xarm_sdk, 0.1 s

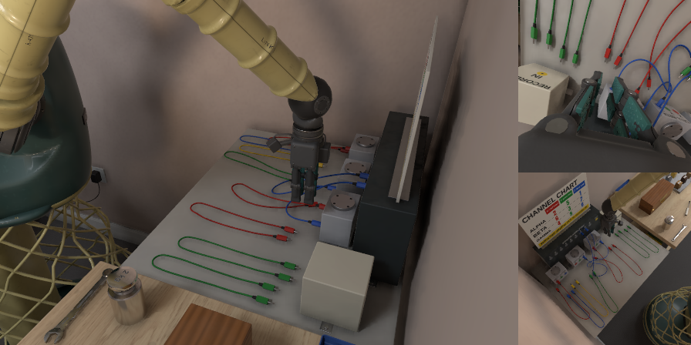R 694 -410 157, 1 0 -100, 53 85 1, 20. Base. Camera 400 -1113 709, 21 81 -55, 97 -26 0
arm.set_servo_cartesian([693.6, -410.0, 156.8, 179.7, 0.5, 148.0])
arm.set_gripper_position(151)
base.move(0.0, 0.0, 0.0)

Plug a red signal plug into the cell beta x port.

arm.set_servo_cartesian([688.6, -411.7, 127.3, 180.0, 0.1, 148.0])
base.move(0.1, 0.0, 0.0)
